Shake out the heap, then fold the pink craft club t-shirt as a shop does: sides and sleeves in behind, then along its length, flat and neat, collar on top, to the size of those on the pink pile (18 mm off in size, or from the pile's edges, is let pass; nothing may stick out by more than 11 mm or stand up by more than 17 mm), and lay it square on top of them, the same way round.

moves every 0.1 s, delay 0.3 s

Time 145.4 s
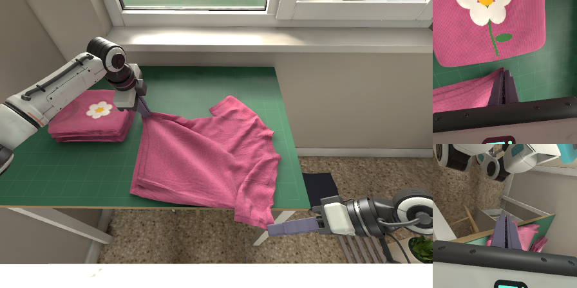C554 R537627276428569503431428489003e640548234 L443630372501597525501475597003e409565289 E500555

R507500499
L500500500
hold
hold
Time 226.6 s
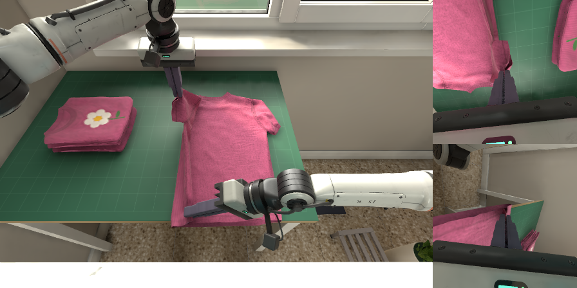C555 R485629286418557500443418500002e612571275 L474606370499599516400500500002e427541302 E500555

L502501501502497501500
R501500500 L503502500503495501500
L504502500503495502500
L505503501503494502500
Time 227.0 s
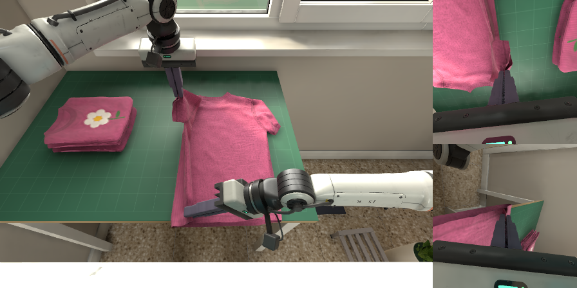C555 R485629286418557500443418500002e612571275 L475606371499599517400499497002e427541302 E500555

L507504501504493502500
R501501500 L507505501504493502500
L508505501504493502500
L509505500504493502500
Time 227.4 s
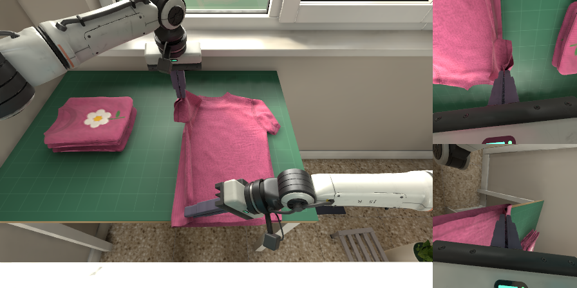C555 R485629287418557500443418500002e612570275 L477608371494597522401497488002e429542303 E500555

L509506500504493502500
R501500500 L510506500504492502500
L510507500504492503500
L510507501504493503500e517500502
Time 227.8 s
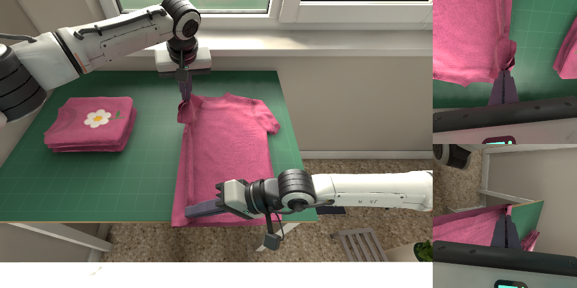C555 R486629287418557500443418500002e612570275 L481610371489596527403495477002e433543303 E500555

L510507501504493502500
R500500500 L511507501504492502500
R501500500 L512508500504492502500
L512507500504494502500
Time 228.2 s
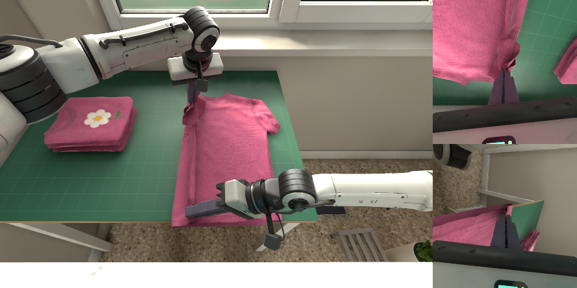C555 R486629287418557500443418500002e613570275 L485613371482593530406493466002e439544304 E500555

L512508500503495501500
R500501500 L514509500502499500500
L516510500501504498500
R501500499 L517510500501506497500
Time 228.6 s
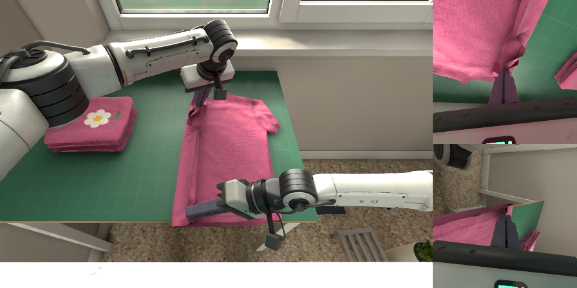C555 R486629287418557500443418500002e613570275 L491616371476591533410493456002e448546303 E500555

L518511500500507496500
R501500500 L519512500500507497500
L520512500501506497500
L518511500501505497500
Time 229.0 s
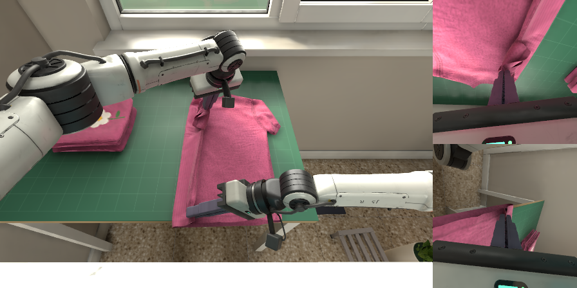C555 R487629286418557500443418500002e613570274 L498621371482592536407496463002e450549303 E500555

L515510500500505497500
R500500500 L513508500500504498500
L511506500501503498500
L508505500501503499500
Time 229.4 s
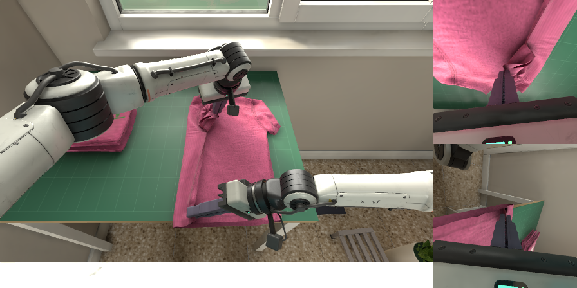C555 R487629287418557500443418500002e613570274 L506626371489592537404500471002e454552302 E500555

L505504500500502499500
hold
hold
hold
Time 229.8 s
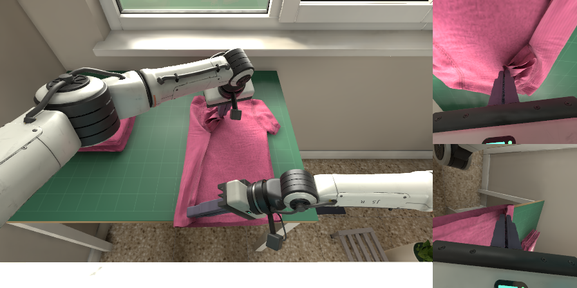C555 R487629287418557500443418500002e613570274 L509628371492592538403502475002e456553301 E500555

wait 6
L501499501500501500500
R501500500 L501498501500502501500e502495501
L501498500500503501500
R502500500 L500497499500504501500
R502500500 L500497500501505502500
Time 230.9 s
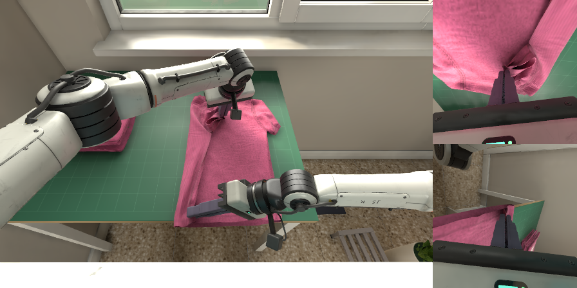C555 R487629287418557500443418500002e613570274 L510628371492592538403502476002e456552301 E500555

R502500500 L501496500501506502500
R503500500 L502497499500506502500
R503500500 L501497499500506502500
L502498499500506502500
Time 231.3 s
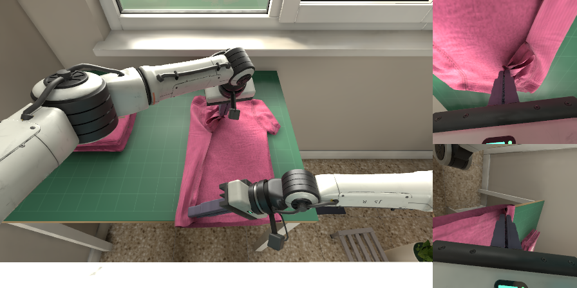C555 R488629287418557500443418500002e614569274 L510626371493592539401499483002e455551302 E500555

R502501499 L502499499501506503500
R503501500 L503499498501506503500
R503500500 L503499498500506502500
R502500500 L503499498500506502500
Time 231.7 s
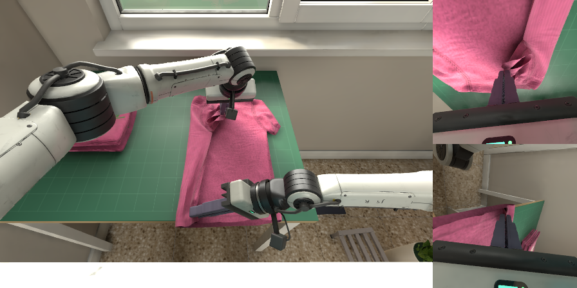C555 R489629287418557500443418500002e615568274 L511625371493591540400496492002e454551302 E500555

R502500500 L504500497500506502500
R503499500 L505501497501505502500
L506502497501504501500
R502500500 L507504495
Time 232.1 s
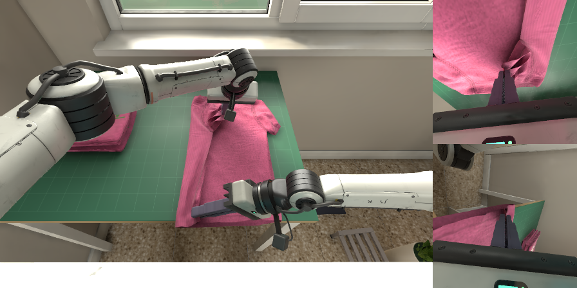C555 R490629287418557500443418500002e616568273 L512625370493591541400492501002e454550302 E500555

L508506495
R501500500 L508505496
R501500500 L506503497
hold
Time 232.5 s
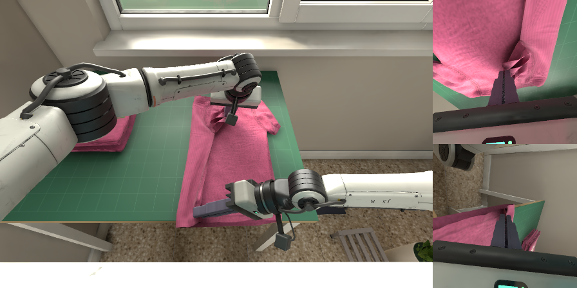C555 R491629286418557500443418500002e616567273 L515627368494590542400492504002e456551301 E500555

hold
hold
hold
L498498500499500501500
L495495500
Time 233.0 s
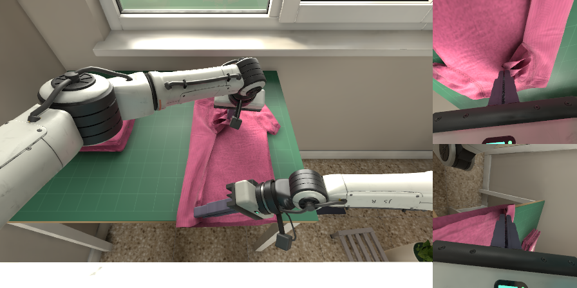C555 R491629287418557500443418500002e616567273 L516627367494590542400492504002e457552301 E500555

L492491500499499501500
L488488501499498502500
L484485501498497503500
L481483501497496503500e492488503
L478482501497496503500e491487504
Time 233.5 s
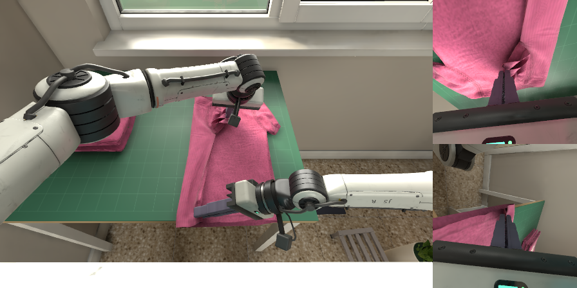C555 R491629287418557500443418500002e616567273 L514625367492591541401490503002e455550302 E500555

L477484501497496503500e490489503
L477486501497496503500e489489502
L476488501497496503500
L476490501497497502500
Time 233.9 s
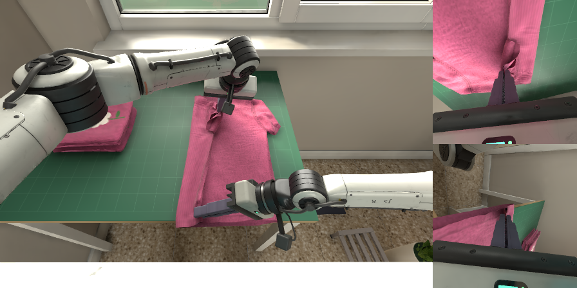C555 R491629287418557500443418500002e616567273 L505617368486592537401486498002e451545303 E500555

L477492500496499499500
L477493500495500497500
L477493501494501495500
L476494501494502494500
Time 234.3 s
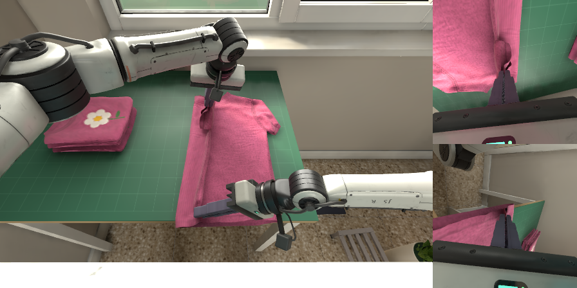C555 R491629286418557500443418500002e616567273 L495612368482593532402483494002e444542304 E500555

L476495501495502494500
L476496500495501495500
L476497500495501495500
L479498500495501495500
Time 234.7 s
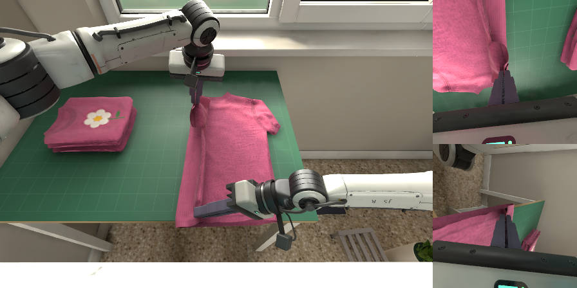C555 R491629286418557500443418500002e616567273 L486610368489596525401489497002e435541304 E500555

L483499500496501496500
L488500500497501498500
L491501500498501499500
L496500500499500499500
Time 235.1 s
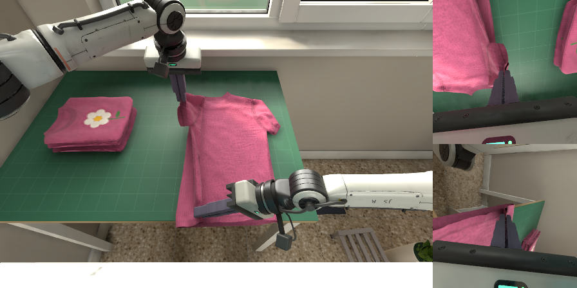C555 R491629287418557500443418500002e616567273 L475608368498598518400498499002e424542302 E500555

L499500500
hold
hold
hold
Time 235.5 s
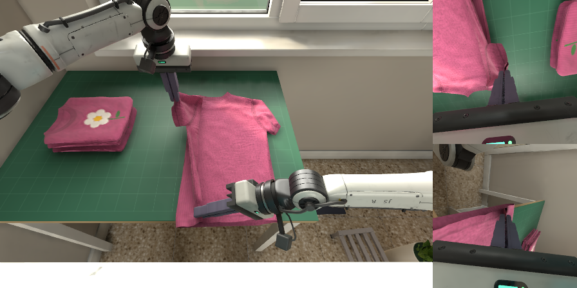C555 R491629287418557500443418500002e616567273 L472608368500599515400500500002e423542301 E500555

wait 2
L502501500501500501500
L505502500502500502500
L509504500503500503500e506497502
L512505500504499504500
L515507500505499505500
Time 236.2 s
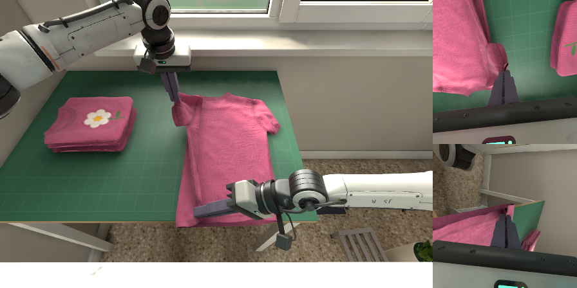C555 R491629287418557500443418500002e616567273 L472609368499599516400499499002e424542301 E500555

L517508500506498505500
L519509500506498506500
L519509500506499507500
L518509500506499507500
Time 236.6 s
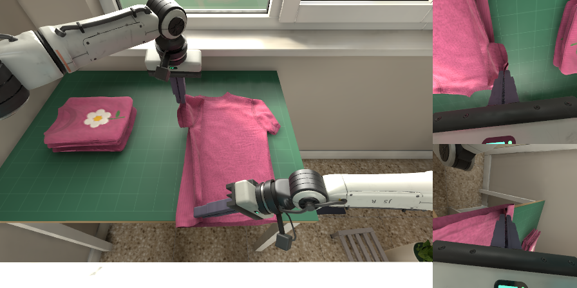C555 R491629286418557500443418500002e616567273 L478611368492597522400493498002e429542303 E500555

L518510500506498506500
L519510500504499504500
L520510500
L520510500
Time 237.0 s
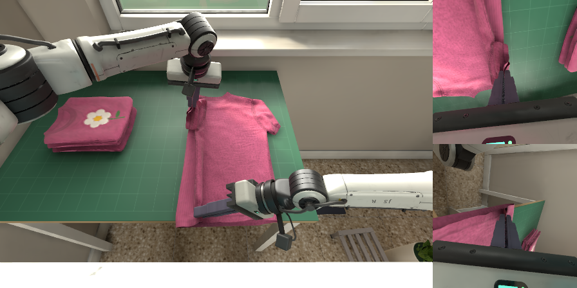C555 R491629287418557500443418500002e616567273 L486615368482594531402483494002e439544304 E500555

L520511499
L520511499
L519511500
L516510500
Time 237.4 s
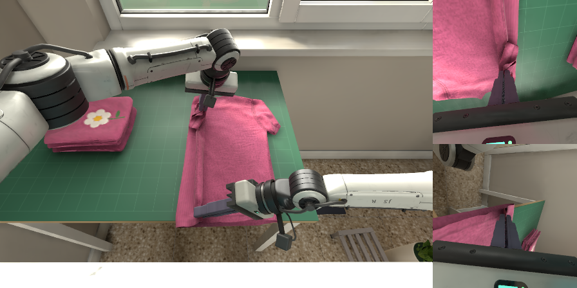C555 R491629287418557500443418500002e616567273 L495620368480592533402481493002e449547303 E500555

L514508500
L510506500
L507504500
hold
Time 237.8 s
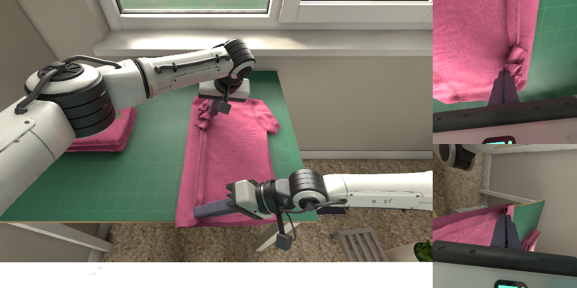C555 R491629286418557500443418500002e616567273 L502624368480592533402481493002e458549301 E500555

hold
hold
hold
R500499500 L500498500
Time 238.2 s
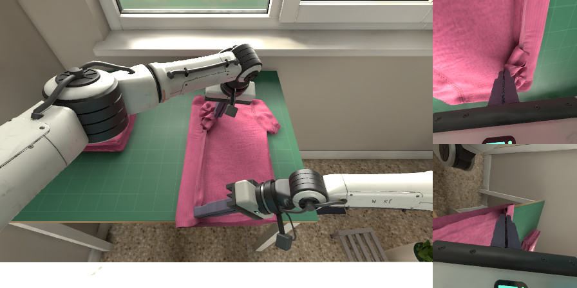C555 R491629286418557500443418500002e616567273 L505626368480592533402481493002e460550301 E500555

R499498500500500499500 L499495500
R498497500500500498500 L498491500e496492502
R497497499500500497500 L496488500
R497497499500500496500 L495485501
R496496500500500496500 L494483501
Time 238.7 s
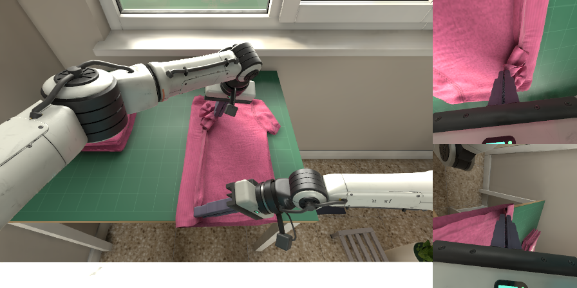C555 R491629287419558500442419500002e616567273 L505624368480592533402481493002e459549301 E500555

R494495500500500495500 L491481502
R493495500500500494500 L488480502
R492495500500500494500 L486480501
R491495500500500493500 L484481502
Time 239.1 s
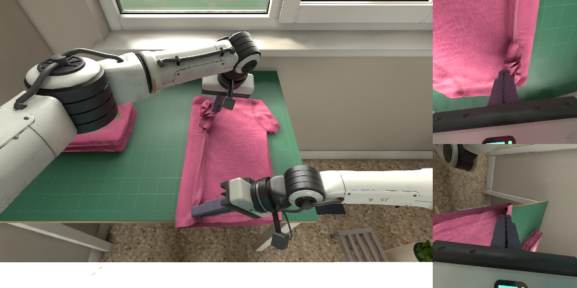C555 R489627286422563500437422500002e613568275 L502618369480592533402481493002e454545303 E500555

R490496501500500492500 L482484501497500498500
R490497501500500491500 L480486500494501495500
R489497500500500490500 L477487501493502493500e470491500
R488497499500500489500 L475488500493502492500
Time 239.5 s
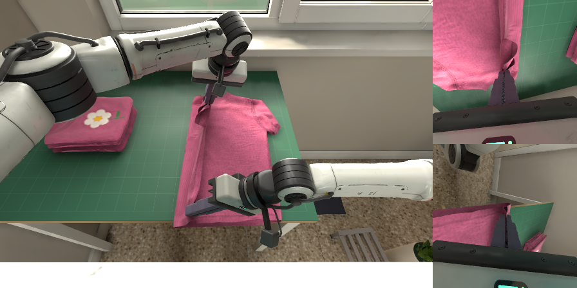C555 R486625286429571500429429500002e607569281 L496609369481592533402482493002e447541304 E500555

R488498500500500489500 L473490500493502492500
R487499500500500490500 L472492500492502493500
R488500500500500490500 L471496500493501494500
R489501500500500489500 L471500500494501496500
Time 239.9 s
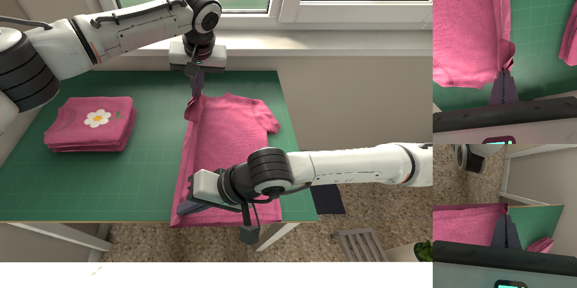C555 R481624286441580500420441500002e594567290 L486603369492597523400492497002e433538304 E500555

R489503500500500489500 L470504500495501498500
R490504499500500490500 L469507500495500499500
R490504500500500490500 L469509500495499500500
R491504500500500490500 L470511500495500500500
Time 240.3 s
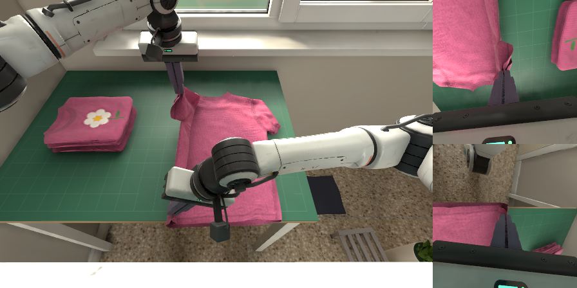C555 R475624287454589500411454500002e579564296 L473602369500599514400500500002e425539302 E500555

R492504500501500490500 L472513499496500500500
R493505500500500491500 L475514499497500501500
R493505500500500492500 L478516499498500501500e493502498
R494504500500500494500 L480518500
